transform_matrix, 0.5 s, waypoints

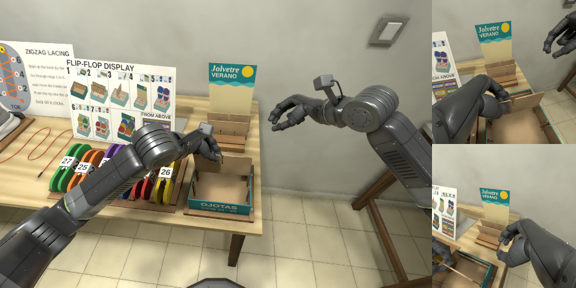R 494 -165 1077, 6 61 -79, 100 -6 2, 16, tips 15 31 124, 24 62 125, 6 63 125, -10 40 66, -22 40 59. L 437 1 1005, -1 -52 -85, -100 3 -1, 0, tips 14 -39 124, 24 -52 126, 6 -54 125, -10 -43 56, -22 -41 51. Base. Head 0 48. Camera 72 -1 1463, 67 0 -75, 0 -100 0
right matrix: 0.038 0.998 0.057 0.494 0.788 -0.065 0.613 -0.165 0.615 0.022 -0.788 1.077; gripper: 0.016; thumb: 0.015 0.031 0.124; index: 0.024 0.062 0.125; middle: 0.006 0.063 0.125; ring: -0.010 0.040 0.066; little: -0.022 0.040 0.059
left matrix: -0.025 -1.000 -0.007 0.437 -0.854 0.025 -0.519 0.001 0.519 -0.007 -0.854 1.005; gripper: 0.000; thumb: 0.014 -0.039 0.124; index: 0.024 -0.052 0.126; middle: 0.006 -0.054 0.125; ring: -0.010 -0.043 0.056; little: -0.022 -0.041 0.051
base: 0.000 0.000 0.000
head: 0.000 0.837

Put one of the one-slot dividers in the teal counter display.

right matrix: 0.037 0.998 0.057 0.495 0.788 -0.065 0.613 -0.166 0.615 0.022 -0.788 1.077; gripper: 0.017; thumb: 0.015 0.031 0.123; ring: -0.010 0.040 0.065; little: -0.021 0.040 0.058
left matrix: -0.026 -1.000 -0.007 0.435 -0.862 0.026 -0.505 -0.002 0.505 -0.007 -0.863 0.966; thumb: 0.016 -0.051 0.120; index: 0.022 -0.045 0.123; middle: 0.005 -0.050 0.123; ring: -0.010 -0.044 0.055
